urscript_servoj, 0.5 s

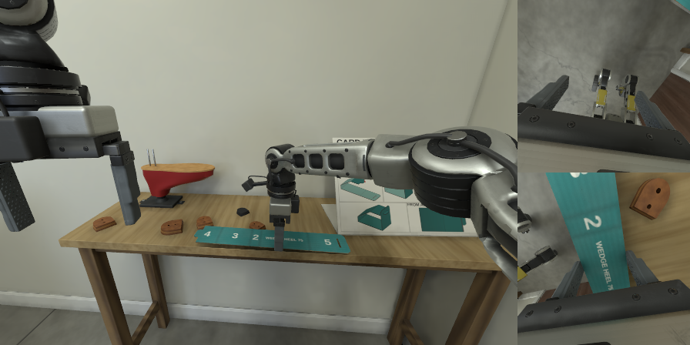R joints 109 11 -122 56 -59 79 -41, 572 -109 45, 0 0 -100, 98 -21 0, 71. L joints 146 41 -113 102 133 -98 55, 362 179 249, 0 0 -100, 0 -100 0, 110. Torso joints 237. Base. Camera 133 -10 373, 94 -10 -33, -10 -99 0
servoj([1.9047, 0.1972, -2.1259, 0.9788, -1.0211, 1.3786, -0.7224]) # right
rq_move(91) # right
servoj([2.5486, 0.7174, -1.9749, 1.7796, 2.3146, -1.7166, 0.9665]) # left
rq_move(0) # left
set_torso([0.237])
set_base([0.000, 0.000, 0.0000])

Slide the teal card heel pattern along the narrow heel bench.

servoj([1.8810, 0.2408, -2.1358, 1.0261, -1.0499, 1.3357, -0.7533]) # right
rq_move(100) # right
